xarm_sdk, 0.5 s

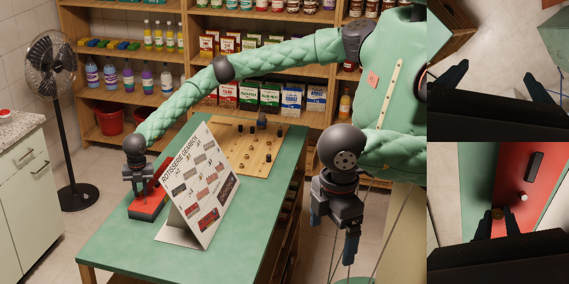R 934 -300 60, 0 0 -100, -97 26 0, 24. L 694 582 486, 0 0 -100, 0 100 0, 110. Base. Camera 1138 1199 1135, -27 -82 -50, -94 33 -3
right.set_servo_cartesian([934.2, -300.0, 59.9, -180.0, -0.2, -104.9])
right.set_gripper_position(187)
left.set_servo_cartesian([694.1, 582.0, 485.6, -179.9, -0.1, -180.0])
left.set_gripper_position(850)
base.move(0.0, 0.0, 0.0)

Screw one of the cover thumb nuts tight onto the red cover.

right.set_servo_cartesian([933.2, -300.6, 59.5, -180.0, -0.4, -111.5])
right.set_gripper_position(301)
left.set_servo_cartesian([694.1, 581.4, 485.9, -180.0, -0.2, -180.0])
base.move(0.0, -0.1, 0.0)
